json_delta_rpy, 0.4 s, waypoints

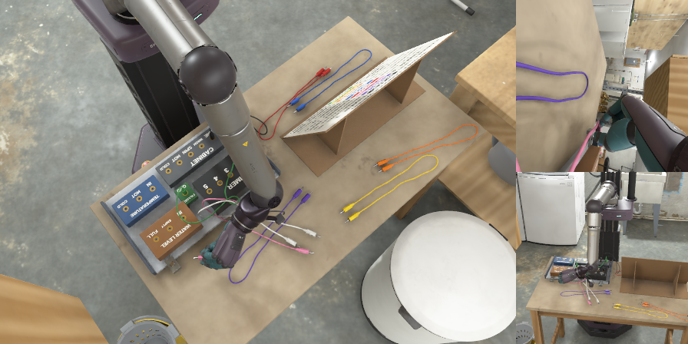R 543 -229 33, -49 -65 -58, 78 -63 4, 1, tips 14 36 125, 16 58 126, 7 45 64, -10 43 57, -22 42 52. Base. Camera 845 -233 1149, -33 21 -92, 63 77 -5

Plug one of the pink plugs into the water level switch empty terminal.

{"arm": {"position": {"x": -0.2, "y": -0.4, "z": 77.1}, "rotation": {"roll": 15.0, "pitch": 0.4, "yaw": -7.3}, "grip": 0.00, "thumb": {"thumb_x": 1.0, "thumb_y": 10.0, "thumb_z": -3.0}, "index": {"index_x": 1.1, "index_y": -8.5, "index_z": -2.8}, "middle": {"middle_x": 0.0, "middle_y": -0.1, "middle_z": 0.0}, "ring": {"ring_x": -0.1, "ring_y": 0.1, "ring_z": -0.1}, "little": {"little_x": 1.0, "little_y": -0.9, "little_z": -0.2}}, "base": {"forward": 0.2, "left": 0.0, "turn_left": 0.0}}
